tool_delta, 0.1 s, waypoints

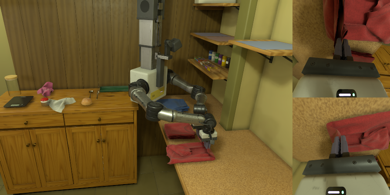R 391 787 1111, 6 100 1, -99 6 -13, 4. L 371 788 1246, 7 99 -9, -99 6 -10, 3. Base. Camera 891, 1 39 92, 100 -2 0

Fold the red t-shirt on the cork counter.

R500500500498500500499 L500500501500500500499 B442444500
